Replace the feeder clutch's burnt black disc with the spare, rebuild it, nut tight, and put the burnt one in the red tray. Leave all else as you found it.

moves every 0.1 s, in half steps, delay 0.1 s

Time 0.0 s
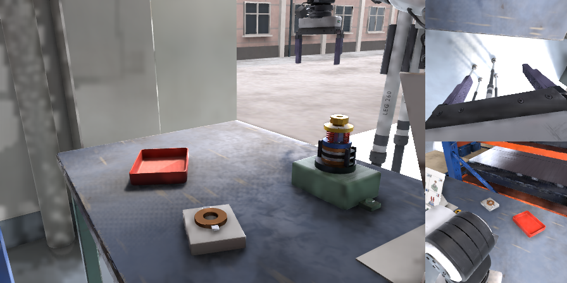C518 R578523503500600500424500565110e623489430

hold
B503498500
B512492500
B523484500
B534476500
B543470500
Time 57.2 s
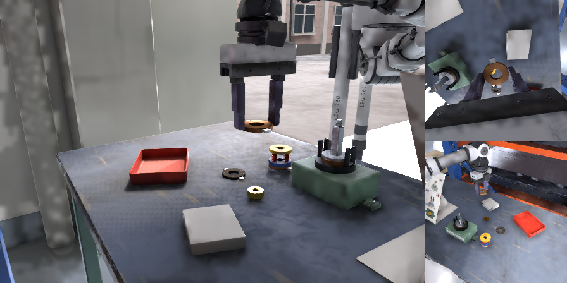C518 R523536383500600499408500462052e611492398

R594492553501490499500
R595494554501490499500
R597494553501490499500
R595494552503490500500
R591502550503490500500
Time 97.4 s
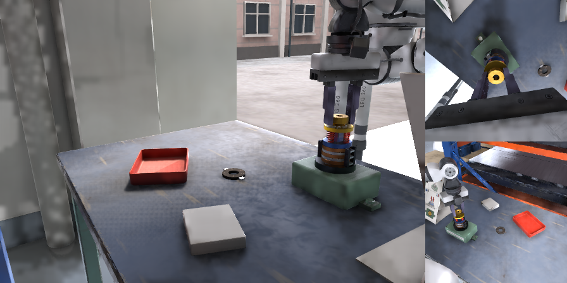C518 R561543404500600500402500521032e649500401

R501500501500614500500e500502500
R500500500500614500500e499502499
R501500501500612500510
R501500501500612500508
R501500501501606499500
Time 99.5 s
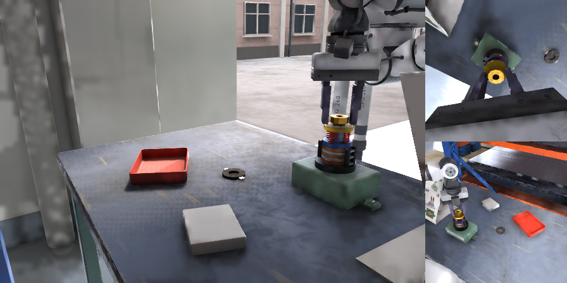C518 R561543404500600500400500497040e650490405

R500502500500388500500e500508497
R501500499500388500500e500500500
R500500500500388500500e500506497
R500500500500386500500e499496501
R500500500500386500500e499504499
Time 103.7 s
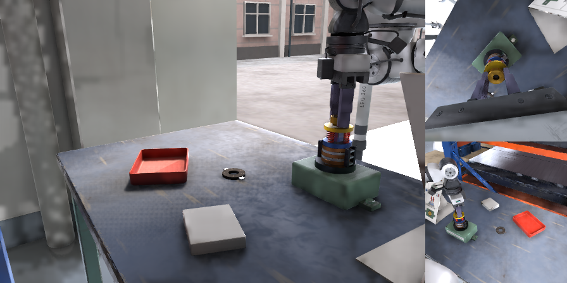C518 R561543404500600500478500402032e649500401

R499500501500614500500e500508497
R499500501500614500500e501496501
R500500500500614500500e500500500
R500500500500612500500e503492503
R501500501500612500500e500502500
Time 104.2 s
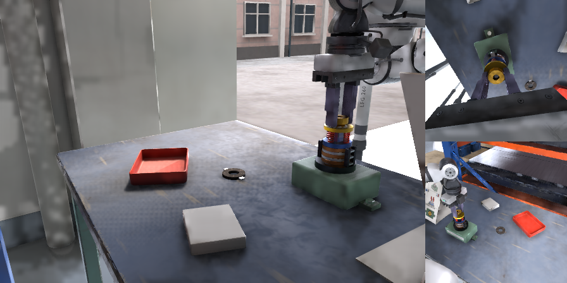C518 R561543404500600500405500470032e649499401

R500500503500608500500e499504499
R500500500500496500500e500498500
hold
hold
hold
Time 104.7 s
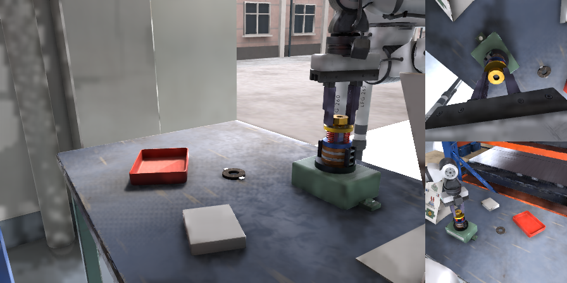C518 R561543404500600500401500488032e649499401

hold
R500500500500534500492
R500500500500572500500e501498501
R500500500500588500500e501498501
R500500500500590500500e499504499
R500500500500592500500e501496501
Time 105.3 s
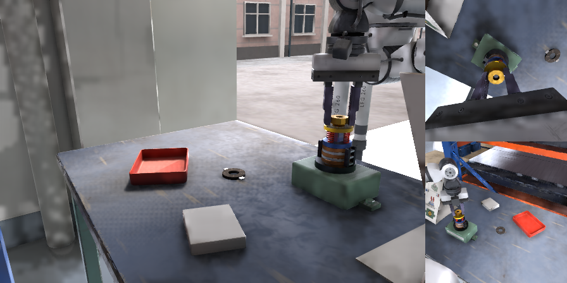C518 R561543404500600500407500536032e649500401

R500500500500592500500
R500500500500590500500e497518494
R500500500500590500500
R500500500500592500500
R500500500500586500500
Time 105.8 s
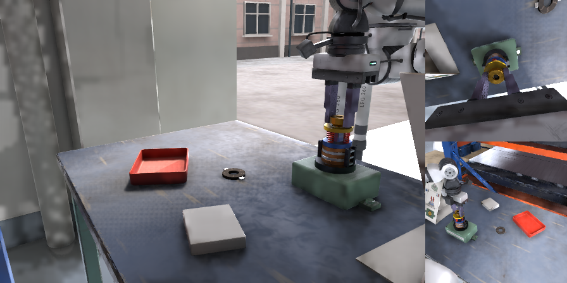C518 R561543404500600500463500593032e648505400

R500500500500556500500
R500500500500524500500
hold
hold
R500500500500504500513
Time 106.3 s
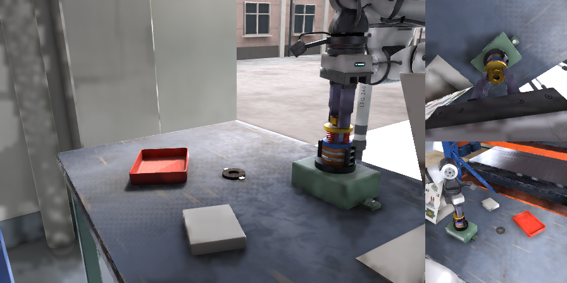C518 R561543404500600500494500600032e648507399

hold
hold
hold
hold
hold
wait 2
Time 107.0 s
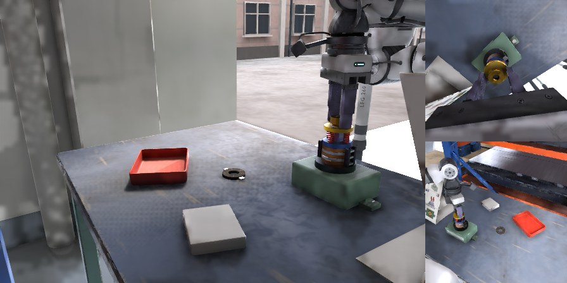C518 R561543404500600500495500600045e648507399

R500484500
R500468500500498500500
R497460503500488500500
R492464506500476500529
R479470510500468500500
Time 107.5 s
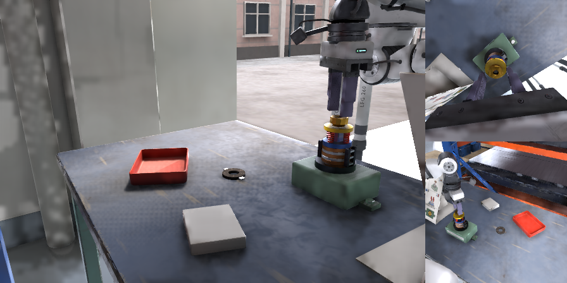C518 R560535404500600500483500599045e646502399

R465478516500464500500
R452486520500462500500
R446492523500462500500e450462499
R444496526500462500500
R444498526500462500500
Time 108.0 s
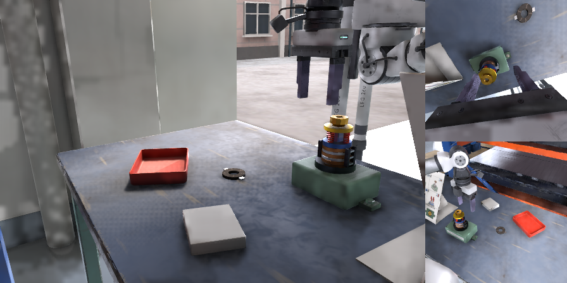C518 R548532409500600500453500588074e635493399

R442500524500462500500
R442500524500462500500
R444500526500464500500
R444502526499464501500
R444504523499462501500
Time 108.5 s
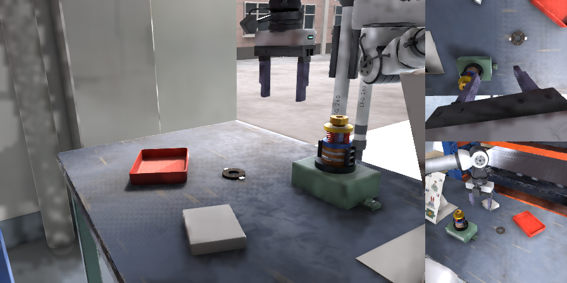C518 R531533417501600499424501565074e619487400

R444508523501462501500e441512498
R445516524501462501500e442520496
R446524523500462500500
R453532522499462501500
R459540519499462501500
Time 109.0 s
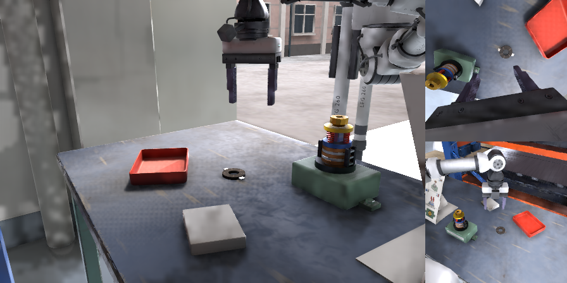C518 R517539423500600500406501534074e605488401

R466548514500464500500e466520497
R473554510500464500500e467542490
R480558509501462501500e480544489
R487560504501462501500
R494560503500462500500
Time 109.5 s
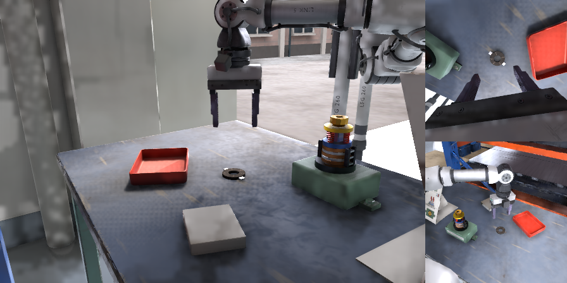C518 R511554425500600500400500499074e597496399

R497562500499462501500
R499560499499462501500
R500558500500462500500
R500550500500464500500
R500540500500464500500
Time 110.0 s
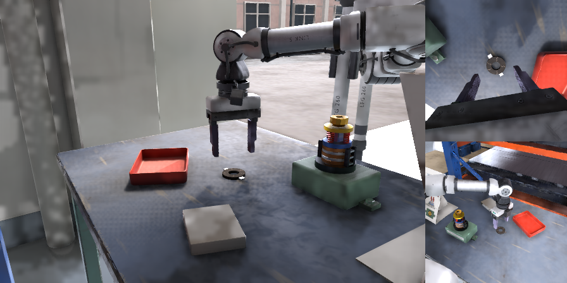C518 R511568425500600500405500468074e596500398

R500526500500462500500
R500516500500464500500
R500508500500478500500
hold
hold
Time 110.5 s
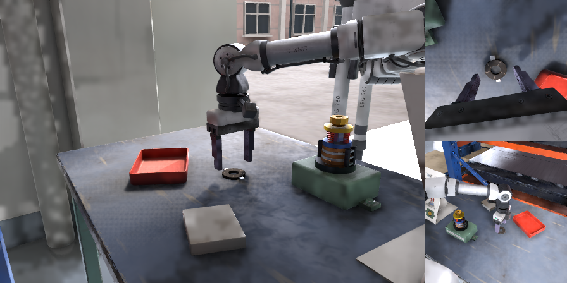C518 R511572425501600500416501446074e596501398

hold
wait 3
R500512500
R501524501
R500530503500502500500
R500528503
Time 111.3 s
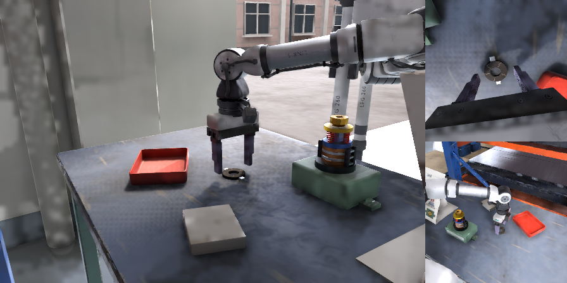C518 R511576426501600500415501447074e595503398

R501518501
hold
hold
R500500500500500500475
hold
hold
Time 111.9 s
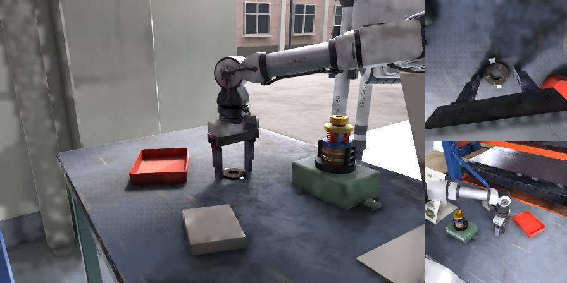C518 R511578426500600500415500447064e595504398

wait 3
R500500500500500500495
hold
hold
R500486500
R499468501
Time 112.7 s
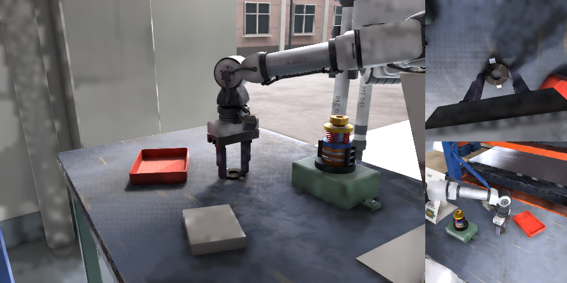C518 R511577426501600500415501447052e595504398

R492444503
R480426503
R456426507
R434440510
R414464513
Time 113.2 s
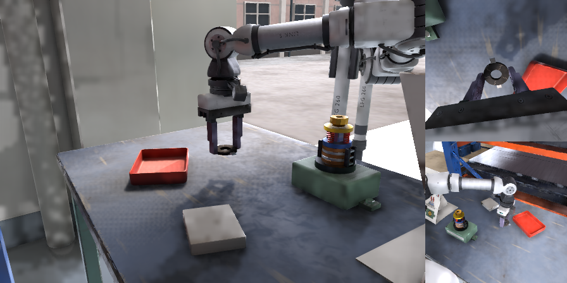C518 R503561427501600500415501447052e588497402

R405482513
R403492513
R403498513500500503500
R405500513
R412502512
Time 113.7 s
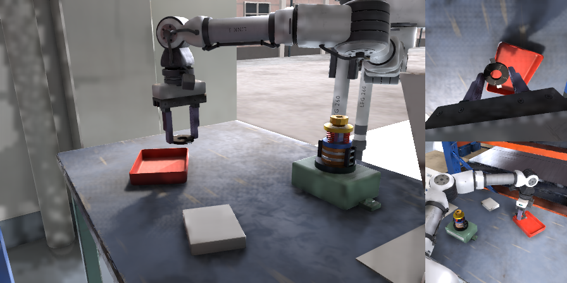C518 R477558431501600501415501447052e565500413

R434500508
R458500506
R482500502
R494502500
hold
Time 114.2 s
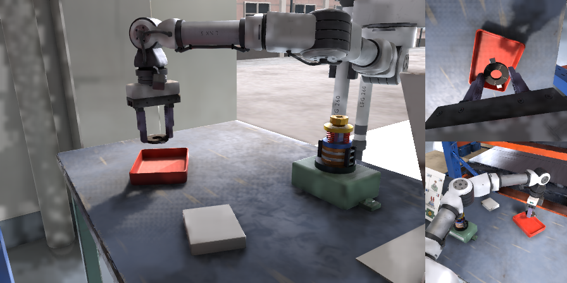C518 R467558432500600500415500447052e556502421

hold
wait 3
R501510504
R504522507
R507538510
R507550513
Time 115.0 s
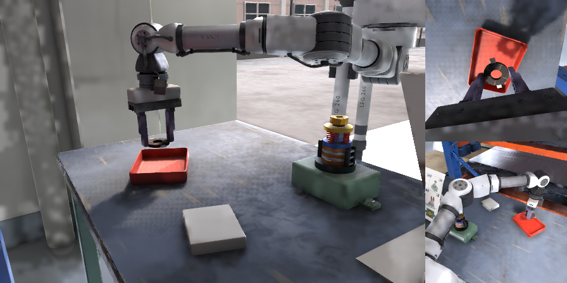C518 R468563433500600500415500447052e557504420

R503556508499500501500
R501554504
R501542501
R500530500
R500520500
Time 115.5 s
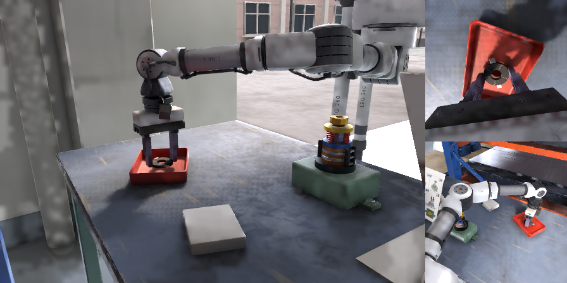C518 R468576435500600500415499447052e557509418

R500514500
R500508500
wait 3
R500500500
R500504500500500500511
hold
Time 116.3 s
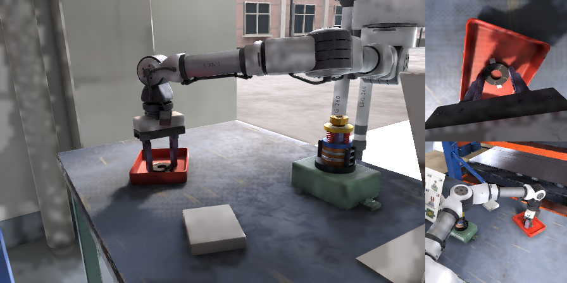C518 R468578435500600500415499447052e557510418

hold
hold
hold
hold
R500488500
R500472500
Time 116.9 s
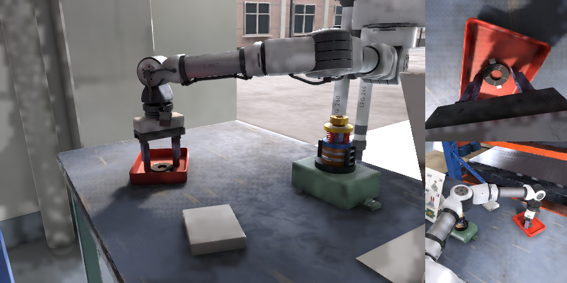C518 R468578435500600500415500447063e557510418

R500450500
R504434501500500500526
R517424506
R533424510
R544430515
